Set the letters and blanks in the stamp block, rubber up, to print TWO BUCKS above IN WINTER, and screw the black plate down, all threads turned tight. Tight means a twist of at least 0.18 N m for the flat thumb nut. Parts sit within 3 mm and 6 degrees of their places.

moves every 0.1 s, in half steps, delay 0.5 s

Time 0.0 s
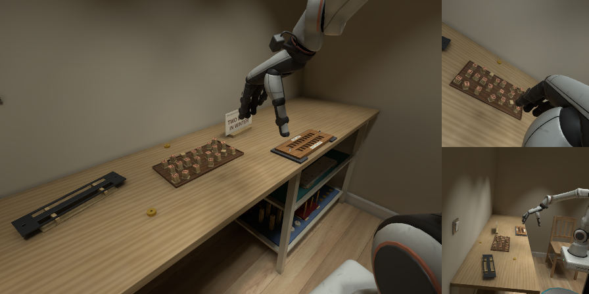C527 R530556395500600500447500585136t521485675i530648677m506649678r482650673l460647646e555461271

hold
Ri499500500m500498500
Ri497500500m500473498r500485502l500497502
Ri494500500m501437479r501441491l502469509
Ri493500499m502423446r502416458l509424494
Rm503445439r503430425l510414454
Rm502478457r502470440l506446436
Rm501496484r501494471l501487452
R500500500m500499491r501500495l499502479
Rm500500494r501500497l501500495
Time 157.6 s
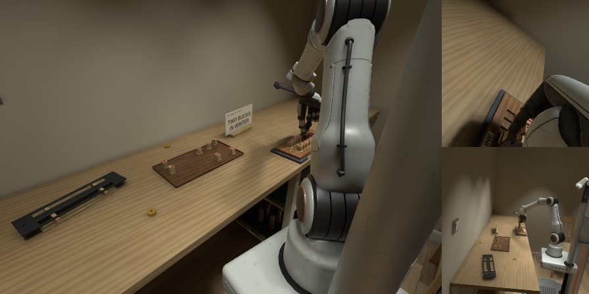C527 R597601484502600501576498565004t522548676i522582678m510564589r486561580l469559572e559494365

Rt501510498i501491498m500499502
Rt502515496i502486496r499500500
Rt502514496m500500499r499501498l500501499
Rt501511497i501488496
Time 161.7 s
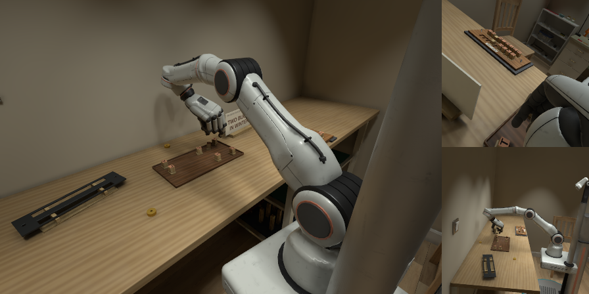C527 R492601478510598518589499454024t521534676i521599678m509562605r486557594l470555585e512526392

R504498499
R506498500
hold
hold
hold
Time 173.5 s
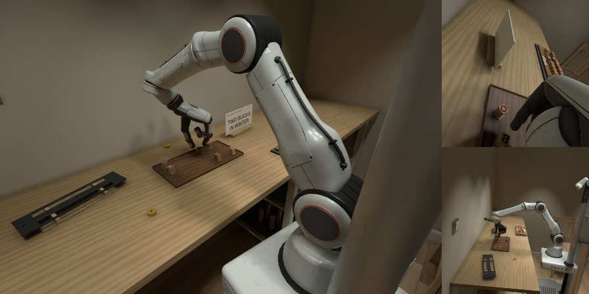C527 R477604457500600499593500536009t521545677i522588678m509562605r486557594l469555585e516506370

Rt503531489i505471488r500500496
R503500499t503529489m500500495r500500496l501501496
Ri504474489m500500496r500500496l501501496
R502494501t503527490i504476490m500500496r500501496
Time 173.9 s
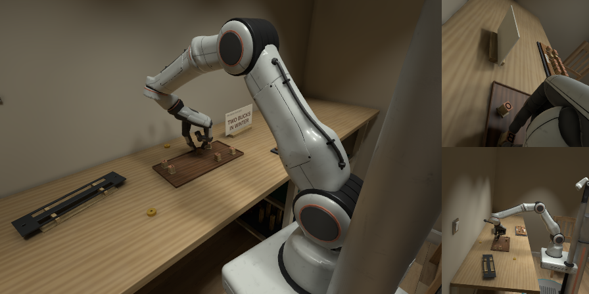C527 R477607457500600499593500536006t521546676i522585678m509562605r485557594l470555585e515507371

R503484499t503525491i504477491m500500496r500501496l500501497
R508468500500496500500t503523492i504478492m500500496r500501496l500501497
R522454503500490500500t503522493i503480493m500500496r500501496l500501497
R544448507500482500500t503520493i503481493m500500496r500501496l500501497
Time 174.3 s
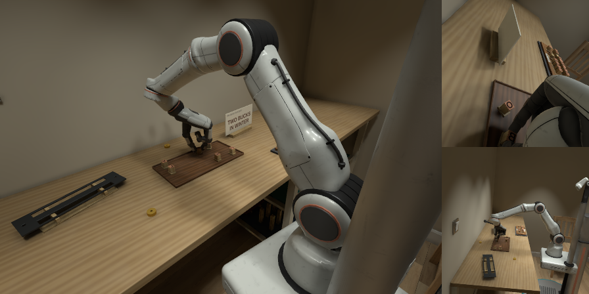C527 R477608457500600499593500536002t521548676i523582677m509562600r486557589l470556580e515507371

R563450511502472501500t503518494i503483493m500501496
R573462514502466501500t503517495i503484494m500501497r499502498l500501498
R576482513500466500500t502516495i502485495m500501498l500501499
R577496514500464500500t502518494i503483494r499502499
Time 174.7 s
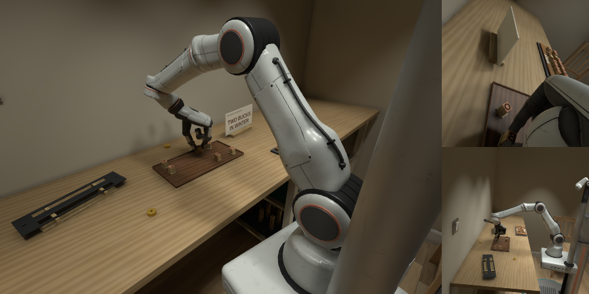C527 R478604458501600499592500538003t521548676i523582677m509563594r486558583l470558575e518504369

R579498514502464501500r500502499
R579496514503466499500
R579496514503464499500
R579498514502464501500
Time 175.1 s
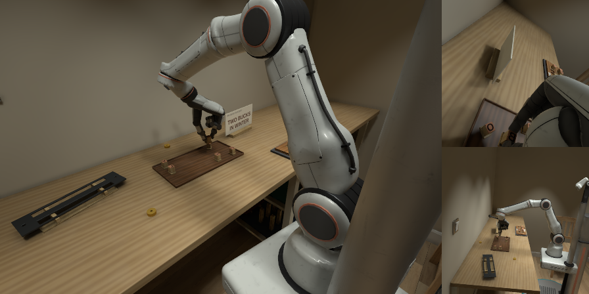C527 R492595461500600500582500557004t522548676i523582677m509564590r486559580l469559573e531495361

R580498512502464501500
R577498514503464499500t502519494i502482493
R579498514503464499500
R577500514502466501500
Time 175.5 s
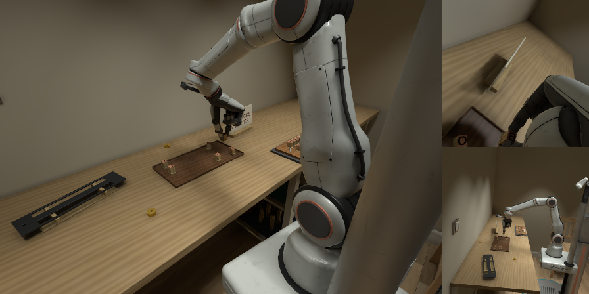C527 R506595463500600499566501575004t522548676i523583677m509564589r486561579l469559572e539491354

R572500512502468501500i503481493
R567498513502470501500t502520493
R560498510502474501500
R554498508502476501500
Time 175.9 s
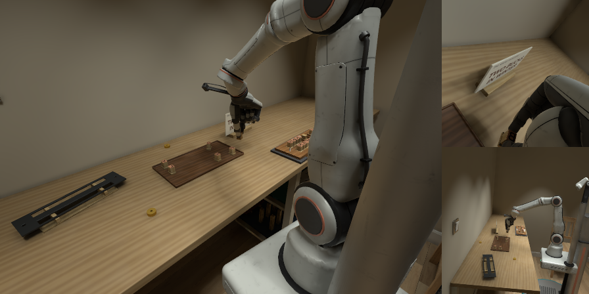C527 R523595467500600500542501591004t522548676i523583677m509564589r486561579l469559572e548488346

R550498509502476501500
R550498509502478501500
R550498509503478499500
R548500509501478498500
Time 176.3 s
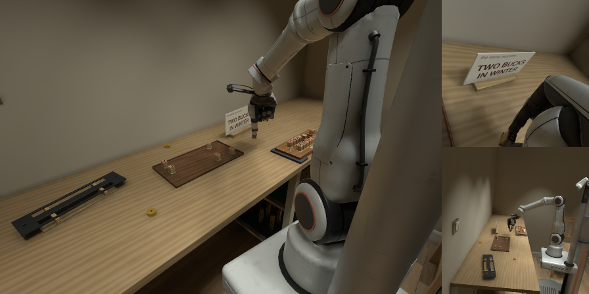C527 R541595470499600500515500599003t522548676i523582677m509564589r486561579l469559572e553488343

R554500508500476500500
R558498510502474501500
R560498510502470501500
R567498513502466501500
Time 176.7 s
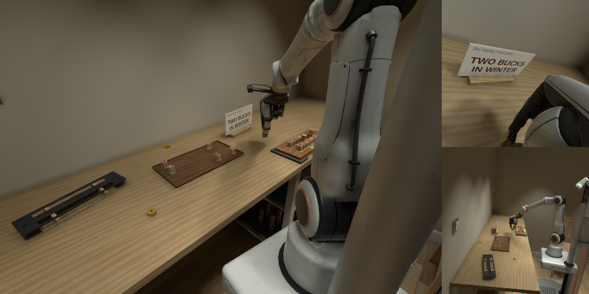C527 R552595472498600501498499600003t522548676i523582677m509564589r486561579l469559572e555488345

R575500515502464501500
R577500514500464500500
R577502514500464500500
R574506512500466500500
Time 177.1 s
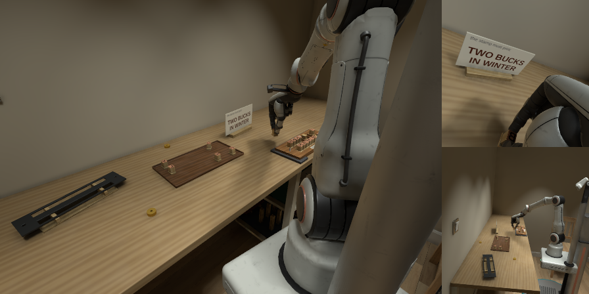C527 R562595474499600501482499598003t522548676i523582677m509564589r486561579l469559572e557489349

R565510512500470500500
R548510509501478498500
R529508503501486498500
R511502499
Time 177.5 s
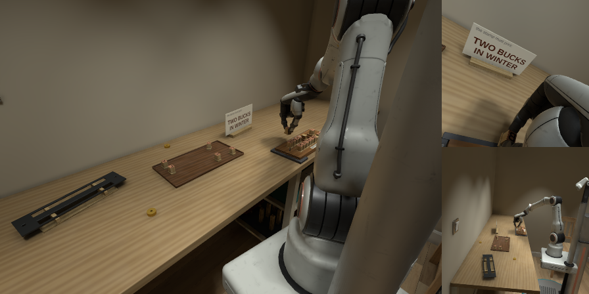C527 R578595477498600501457498590003t522548676i523582677m509564589r486561579l469559572e564492359

hold
hold
R498514499
R500526500501500503500
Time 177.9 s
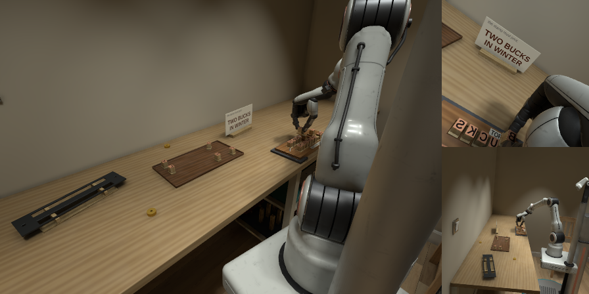C527 R592596480498600501437497578003t522548676i523582677m509564589r486561579l469559572e574498370

R500530500
R501526498
R499520497
R499516497
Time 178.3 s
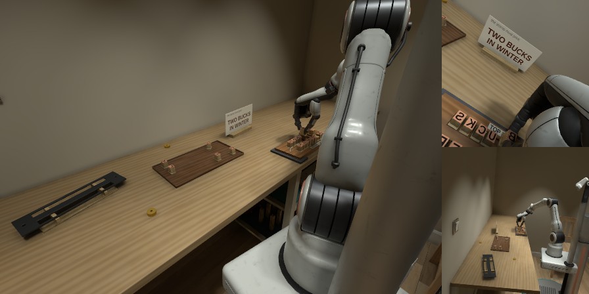C527 R593597480498600501436498577003t522548676i523582677m509564589r486561579l469559572e575499371

R499510497
R499508497
hold
hold
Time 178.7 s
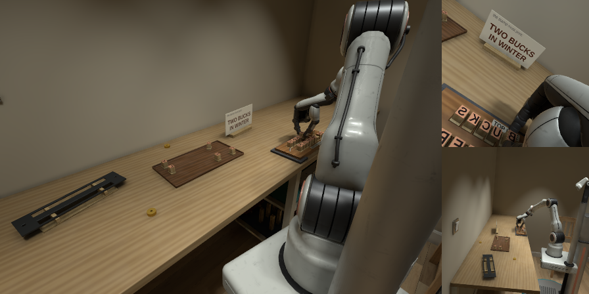C527 R593603481497600502436497576003t522548676i523582677m509564589r486561579l469559572e576500373

R499500497t502516495i503486495
R498498499t501505499i501495499
Rt500499500i500501500
Rt500499500i499501500
